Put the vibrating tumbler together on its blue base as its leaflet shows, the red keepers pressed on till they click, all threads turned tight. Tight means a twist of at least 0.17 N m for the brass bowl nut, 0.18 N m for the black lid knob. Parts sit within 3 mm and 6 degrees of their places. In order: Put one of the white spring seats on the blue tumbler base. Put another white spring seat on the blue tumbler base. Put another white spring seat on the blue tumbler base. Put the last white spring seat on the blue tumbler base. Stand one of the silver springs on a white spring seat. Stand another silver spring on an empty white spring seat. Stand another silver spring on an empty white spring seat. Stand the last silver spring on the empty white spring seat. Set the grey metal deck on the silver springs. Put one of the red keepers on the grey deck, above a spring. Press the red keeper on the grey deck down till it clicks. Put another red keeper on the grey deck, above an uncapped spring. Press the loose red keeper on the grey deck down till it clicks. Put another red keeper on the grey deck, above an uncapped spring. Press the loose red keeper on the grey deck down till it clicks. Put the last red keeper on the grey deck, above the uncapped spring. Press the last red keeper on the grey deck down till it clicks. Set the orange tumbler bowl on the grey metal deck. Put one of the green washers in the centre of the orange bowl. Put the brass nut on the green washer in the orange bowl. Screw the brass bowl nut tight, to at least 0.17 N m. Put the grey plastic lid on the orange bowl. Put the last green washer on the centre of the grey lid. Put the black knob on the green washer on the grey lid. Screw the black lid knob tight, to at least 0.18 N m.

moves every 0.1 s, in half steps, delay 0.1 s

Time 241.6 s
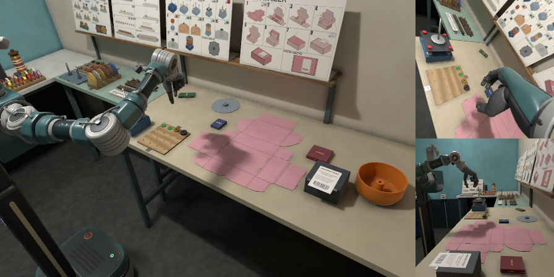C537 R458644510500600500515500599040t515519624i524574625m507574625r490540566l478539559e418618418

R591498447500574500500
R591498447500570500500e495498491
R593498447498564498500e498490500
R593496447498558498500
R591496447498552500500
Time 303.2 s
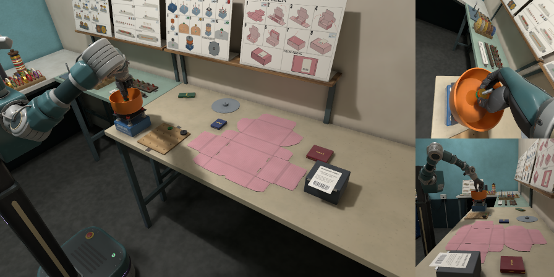C537 R388663562500600500482500598018t515530624i524563625m506562624r490543556l478542551e408574468

R496498501500548500500e463462515
R498500502500546500500e480482513
R498498502500544500500e490492513
R498500502500552498500e508512513
R498500502500574498500e527538522
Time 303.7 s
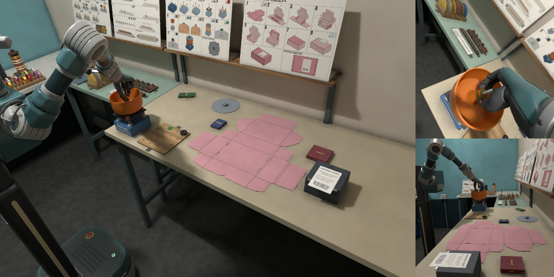C537 R388663562500600499524501597018t514530624i524563625m506563625r490543556l478542551e403569472

R499500504500596500500e535558539
R499500504500610500500e523560566
R500498502500616500500
R500498502500618498500
R500500502500620498500m500496499
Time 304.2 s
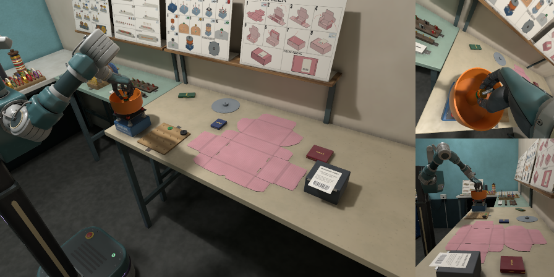C537 R388663562499600500593501537018t514529625i524562625m506562624r490543556l478542551e403578488

R500500500498620500500
R500500500498620502500e471536577
R500500500498620500500
R498500498498610500500t505516496e476534555
R498500498498572500500
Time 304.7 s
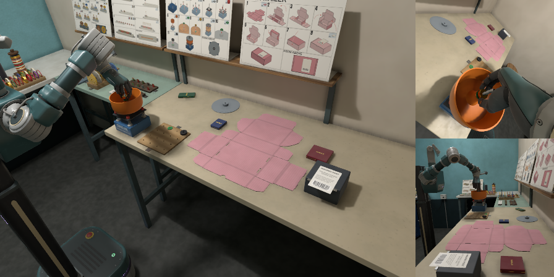C537 R388663562501600500579500438018t513529624i523562625m506563625r490543556l478542551e395584506

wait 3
Rt501511497i499497499m500496499
Rt500504499i500499500m500499500
Rt500499500i500501500m500501500
R496500497500494502500t500499500i500501500m500501500e498496498
R496500497500454502500t500499500i500502500m500502500e505484482
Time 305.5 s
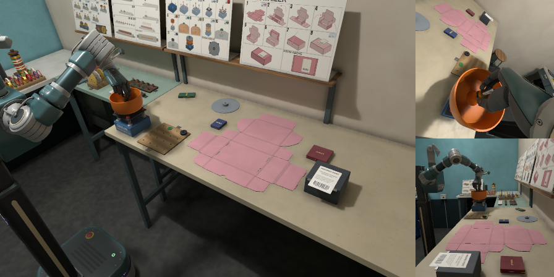C537 R388663562501600500571500429020t516528625i523562625m506564625r490543556l478542551e394585507

R494498497498410500500t500498500i500503500m500503500
R494498497498386500500t500497500i500503500m500504500
R494498497500382500500m500502500e540482435
R496498499500382500500t499498500m500501500r500499502l500499501
R496500499500382498500t499500500i500502501r500498506l501498505e553500415
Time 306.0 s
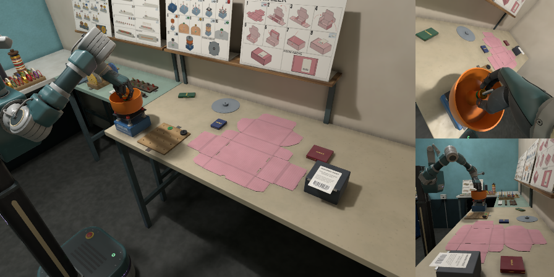C537 R388663562500600500600500505027t516525625i523566625m506568625r490543556l478542551e402579493

R496500499500382500500m501501500r500499505l500499503
R496500499500384500500r500499503l501498505e559526402
R496498499500390500500r500500502l500499504
R496498499500398500500
R498498502502408500500r500500502l500500502e534536436
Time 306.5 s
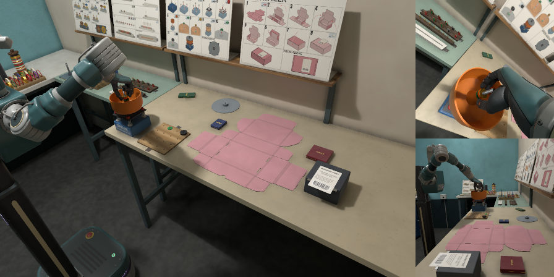C537 R387663562500600499547501588028t515525625i523568626m507569625r490541562l478539558e416586471

R500498502502418500500r500500502
R498498502502424500500l501500501
R498500502500426502500r500500502e531566480
R498498500500426500500e538598487
R500500498500424500500e535612499
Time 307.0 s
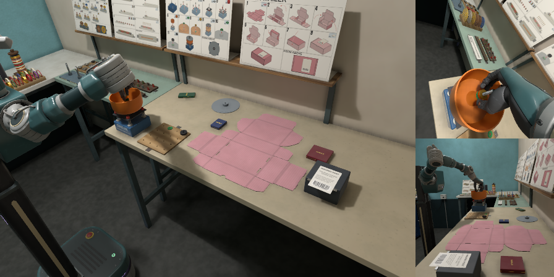C537 R387663562500600499477501597028t515525625i523568626m507569625r490541565l479539559e423600463

R500500498500420500500r500499501e524616516
R498500500500408500500e510608544
R496500499500396500500
R496500499500388500500
R496498499500384500500
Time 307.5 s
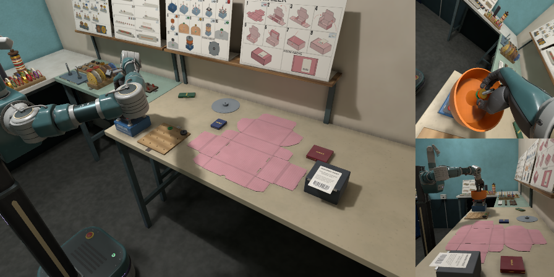C537 R388663562500600500414500551028t515525625i523568626m507569625r491540566l479539560e424622475

R496500499498382498500
R496500501498380498500e454488606
R496500501498380498500
R496496499499382496500e444454591
R496500499499382496500e440426576
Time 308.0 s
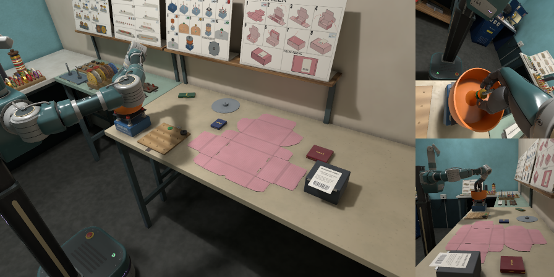C537 R387664562499600500414499450028t515525625i523568626m507569625r491540566l479539560e413620500

R498496500501382496500e436400563
R498496500499382496500e438412550
R500496498499392496500e451434533
R500498498499434496500
hold
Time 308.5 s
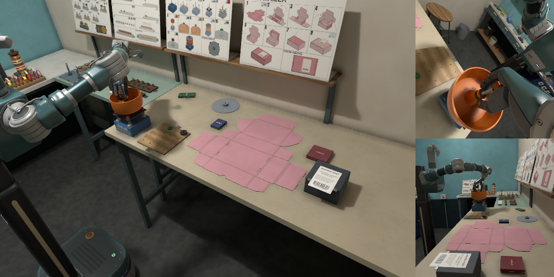C537 R387663562499600500495500400028t515525625i523568626m507569625r491540566l479539560e401602510

R500498500500496498500
hold
hold
Rt500505500i500496500m500496500
Rt500507500i500494500m500495500
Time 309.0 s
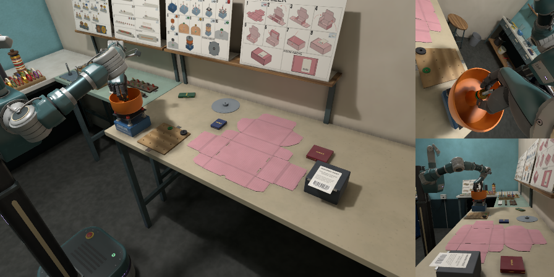C537 R388663562500600500499500400028t515525625i523568626m507569625r491540566l479539560e401601510

Ri500494500m500495500
Rt500501499i500494500m500495500
Ri500498499m500495500
R498500500500508500500t500507498i500497499m500499499
R498500500500548500500t501514497i499495498m500498498r500500498l500500499e507510497
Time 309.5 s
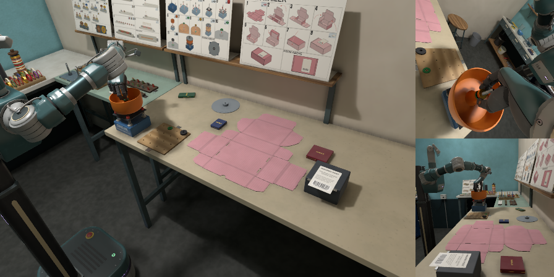C537 R388663562500600500499500400021t515527625i524562626m507562626r491540566l479539560e401601510

R496500499500590500500t501519495i499493498m499496497r500500497l500500497
R496500497500612500500t502516496m499494498e531508466
R496498497502616500500t502516496i499492498m499493498r500500497l501500497
R494498499502618500500t503517495m500492497r500500497l501501498e548500434
R496500499502618502500l501501498e556512419
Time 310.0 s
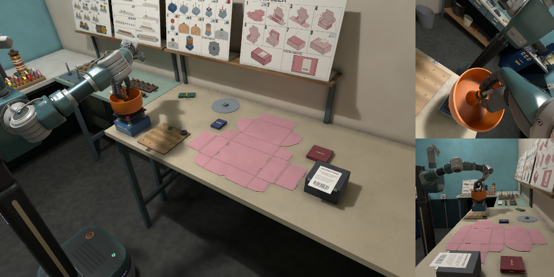C537 R388663562501600500425500434018t514530625i524561626m506563625r491540562l479539556e410603500

R496498499502618502500m500493497r499500497l500500498e560526408
R496498499502618502500i498492497l500500498
R496498499502618500500r500501497l500500498
R496498499502616500500e522468404
R496498501502612500500r500501498l500501498
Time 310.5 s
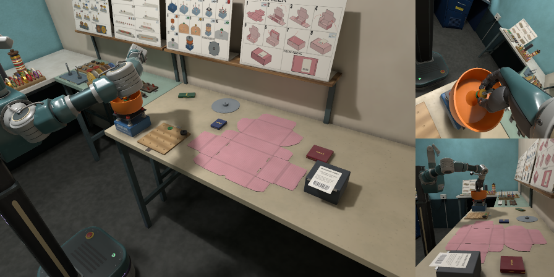C537 R388664562500600499406501534017t514530625i524561625m506563625r490540558l479540553e421603475

R496498501502606500500
R496498501502596500500e478424456
R496498501502584500500t503517495r500501499l500501499
R494500501502578498500e432380508
R496500501500568500500
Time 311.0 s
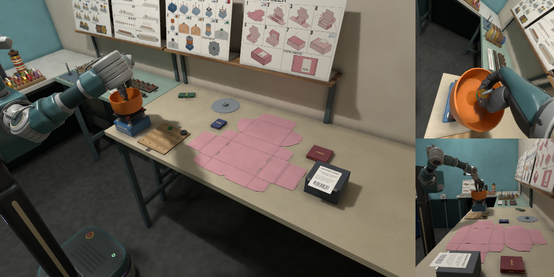C537 R388664562500600499465500594017t515530625i524561625m506563625r490541556l478541551e413581467

R496498501500556500500t504517495r499502499e434418525
R496500501500548500500e463460517
R498500500500546500500e478480513
R498500500500546498500e490494513
R496500501500556498500e510516512
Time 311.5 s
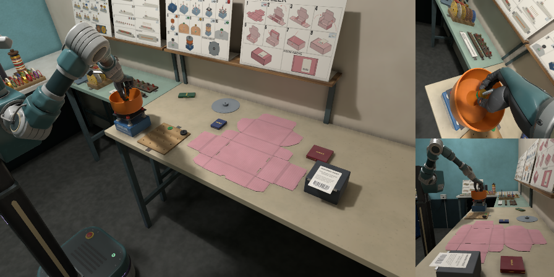C537 R388664562499600499512501599017t516530625i524561625m506563625r490543556l478542551e403568471

R496500501500578500500e529540522
R498500502500596500500e536558544
R498500500500610500500e520556568
R498500500500616500500
R498500500500618500500
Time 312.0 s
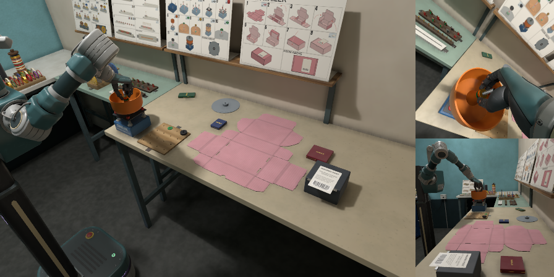C537 R388664562499600500579500562017t516530625i524561625m506563625r490543556l478542551e406578484

R496498499498618500500
R498500500498620500500
R498500500498620500500e471538577
R496500497498620500500
R496500497498608502500e474528551
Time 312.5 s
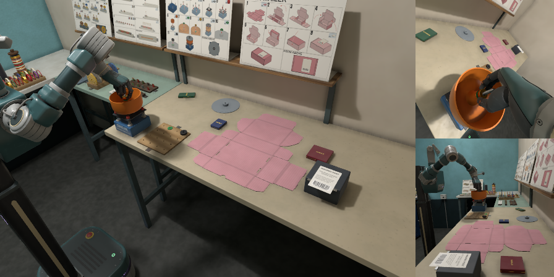C537 R388664562500600501592500462017t516530625i524561625m506563625r490543556l478542551e396584504

R496498497498566502500
R496498497500526502500
hold
hold
Rt501512497i499495498m500495498
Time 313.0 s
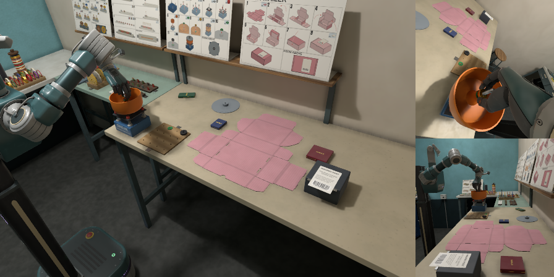C537 R388664562500600500570500429017t516530625i524561625m506563625r490543556l478542551e394585508

Rt500503499i500498499m500499499
Rt500499500i500501500m500501500
R496500499500492500500t500499500i500501500m500501500
R496500499500452500500t500499500i500502500m500502500
R496500499500410498500t500498500i500503500m500503500e515476464
R496498497500388498500t500496500i500505500m500504500r500499502l500499501
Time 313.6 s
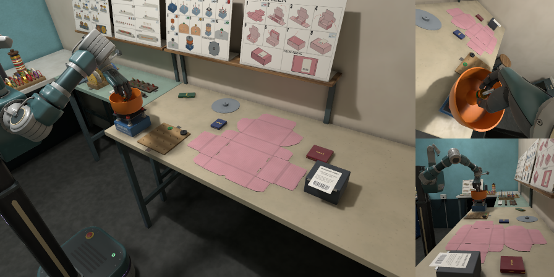C537 R388664562500600500589500455023t516527625i524564625m506565625r490543556l478542551e396583504

R496498499500384498500t499497499r500498504l500498504e536480437
R498498502500382500500t499499499r501497505l501497504
R498500502500382500500r500499506l501499505e555502413
R498498500500384500500r500499503
R496498499500384498500r500500502l500500503e559526403
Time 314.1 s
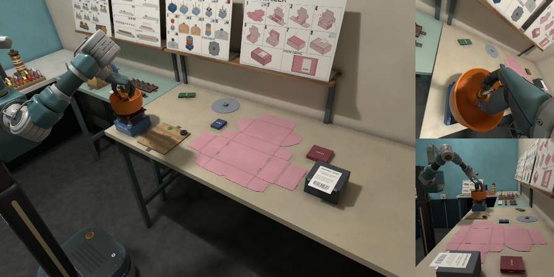C537 R388664562500600499583501555028t515525624i524568625m506568625r490541562l479539556e408581484

R496498499502390500500r500500502
R496500499502398500500r500500502l500500502e542536419
R498500500502408500500r500500502
R498498502500418500500r500500502
R498498502500426502500l501500501
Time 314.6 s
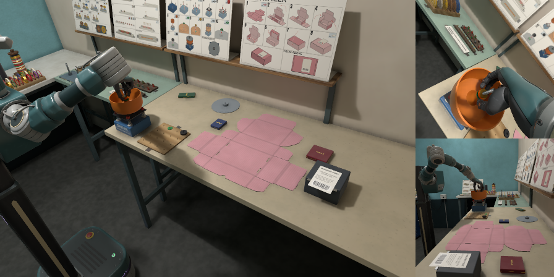C537 R387664562501600499510501600028t515525624i524568625m506568625r490540565l478539559e418589466

R498498502500428502500e529562480
R500500500502426500500e536594487
R500500498502424500500e532610501
R500500498500418500500e524616518
R496500499498408500500e512614542
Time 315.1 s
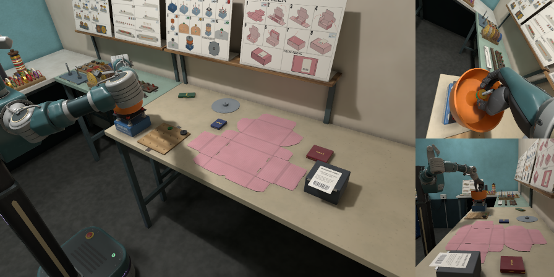C537 R388663562500600500445500584028t515525624i524568625m506568625r490540566l479539560e425611465

R496502499500396500500
R496502499500388500500
R496498499500384498500
R496498501500382498500
R496498501498382498500
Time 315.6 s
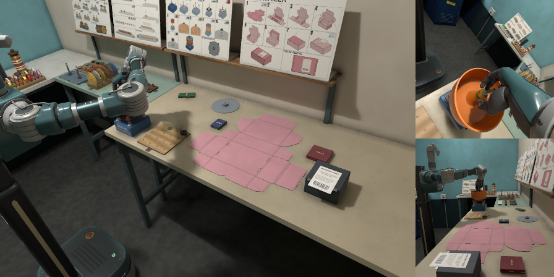C537 R388664562500600500400500501028t515525624i524568625m506568625r490540566l479539560e421624486

R496500499498382498500
R496498499499380496500
R496498499499380496500
R496496501499382496500e434362561
R500494500501384496500e436368547
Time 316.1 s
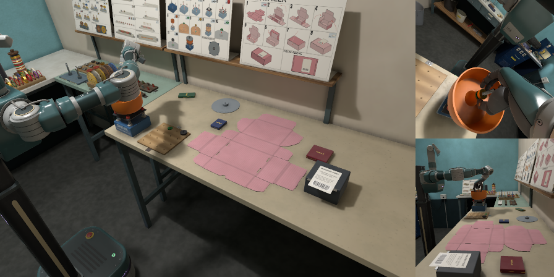C537 R387664562499600500450499414028t515525624i524568625m506568625r490540566l479539560e408613506

R502494498501390496500e447414533
R500496498498430498500
hold
hold
hold
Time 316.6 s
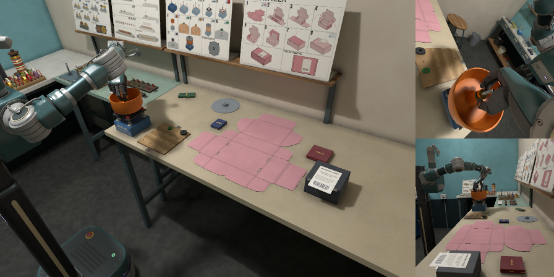C537 R388664562500600499499499400028t515525624i524568625m506568625r490540566l479539560e401602510

Rt500502500i499497500m500497500
Rt500503500i499495500m500495500
R496500499
Rt500503500i500495500m500495500
Rt500498500i500495500m500495500
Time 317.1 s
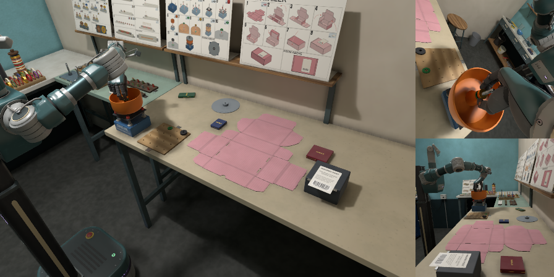C537 R388664562500600500499500400021t515527624i523563625m506564625r490540566l479539560e401602510

R496500499500508500500i500497500m500499500
R496500499500546500500t500505499i500498499m500499499e507506495
R498500502502588500500t501511498i499496498m500496498r500500497l500500497
R498498502502612500500t501513498i499495498m500495498e533510466
R496498499500618502500t501507498r500500497
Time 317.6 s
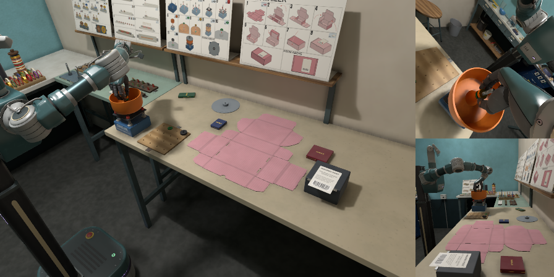C537 R388664562500600500449500414018t515529624i524562625m507563625r490540564l479539557e405603506

R496498499500618502500t501508498i499494498r500500497l501501498e546498436
R496500499502618500500t501509497i499493498m499494497l501501498e554508419
R496498499502618500500t501511497m499493497r500500497l501501498e560524406
R498498500502618502500r500500497l500500498
R498498500502618502500m500495498l500500498
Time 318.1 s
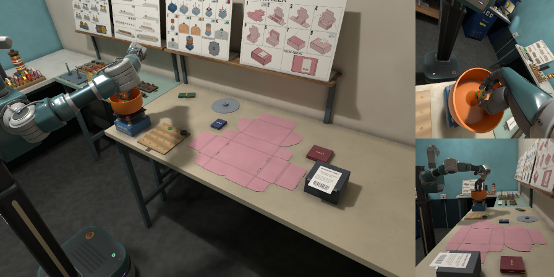C537 R388664562500600499400500503018t515529624i524561625m506561624r490540560l479540554e419606485

R496498499502616500500t502511497r500501497l500500498e522468402
R496498499502610500500
R496498499502606500500l500501498
R496498499502594500500e480426457
R496498499502582500500r499501499
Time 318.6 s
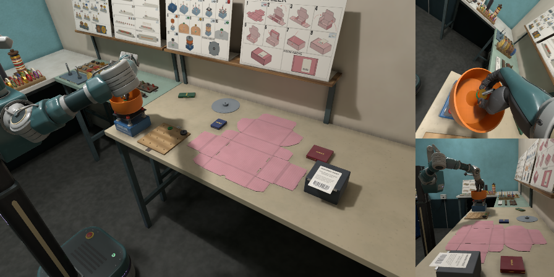C537 R388664562499600499446500584018t514529623i524561625m506562625r490541557l478541551e420593466

R494498501500576498500e436382509
R494498499500568498500
R496498499500556498500t503512497r500501499e427410528
R496498497500548498500e457454518
R496500497500544498500e476478515
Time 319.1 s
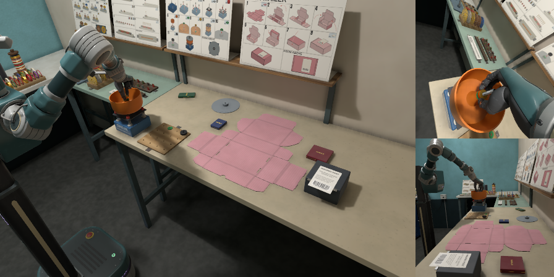C537 R388664562499600500499500600018t513529623i524561625m506562625r490542556l478541551e405570470

R496500499498544498500e488490514
R496500499498554498500e508514513
R496500499500578498500e527540522
R498500500500598498500t505511497i498494498r500501500e534558543
R498498500500610498500e520558570
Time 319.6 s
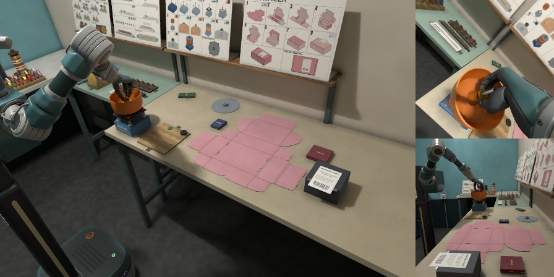C537 R388664562499600500556501583017t514529623i524561625m506562625r490543556l478541551e407575476

R498498500498616498500
R496500499498618498500
R496498499498618498500e444500593
R496498499498618500500
R496498499498618500500e471538577
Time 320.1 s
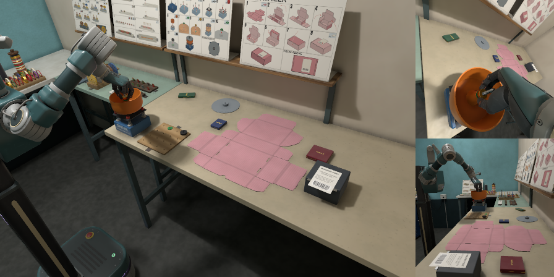C537 R388664562499600501600501492018t515529623i524562625m506562625r490543556l478541551e399579497

R496500499498618500500
R496500499498608500500e474532553
R496498499498566498500
R496498499498524498500
hold
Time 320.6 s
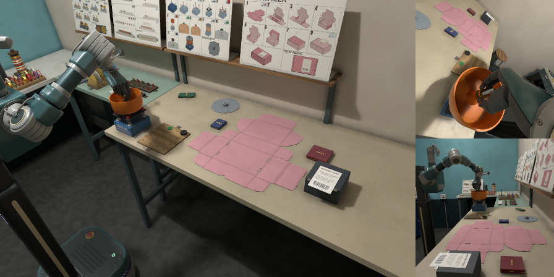C537 R388664562500600500570500429018t516529623i524562625m506562625r490543556l478541551e394585507

hold
Rt501506498i499495498m500497499
Rt500502500i500499500m500499500
Rt500499500i500501500m500501500
R496498501500492500500t500499500i500501500m500502500
R498500502500454500500t500498500i500502500m500502500
R500500502500412500500t500498500i500502500m500502500e517476464
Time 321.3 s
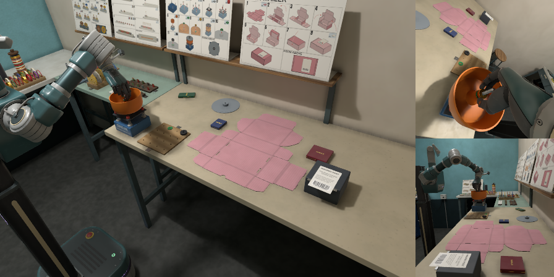C537 R388664562500600500574500433021t516528624i524564626m506564625r490543556l478541551e395585506

R498498502500388500500t500499500
R496496499500382498500
R496498499500382498500i500503500m500502500r500499502l500499501e548490424
R496500499500382500500
R496500499500384500500r500500503l501498503e558512407
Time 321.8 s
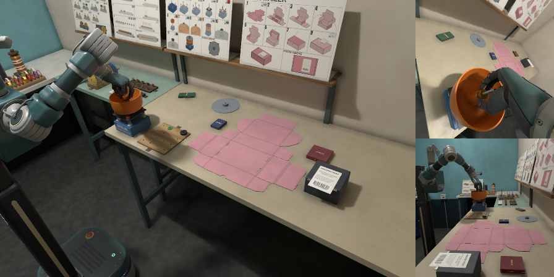C537 R388664562500600499596500526025t516527624i524567626m506566625r490543557l478541552e405581489

R496498499500384500500t500499501r500500503
R496498499500388498500l501499502e552532407
R496500499502394500500m500501500r500500502l500500502
R496500499502406500500r500500502l500500502e532534434
R498498500502418500500
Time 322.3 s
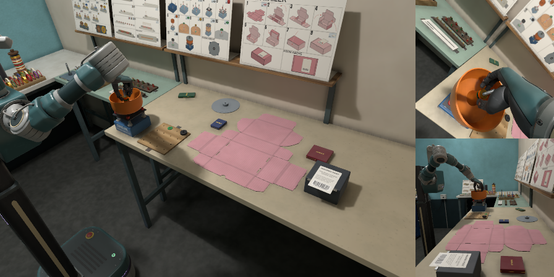C537 R387664562500600499530501595028t516526624i524568626m506568625r490542561l479539555e417588468

R498498500500426500500t499500500r500500502l500500502
R498500500500428502500e531568478
R500500500500426502500r500500502l500500502e538600487
R500500498500424500500e535616499
R500500498500418500500r500499501l500500502e521612521
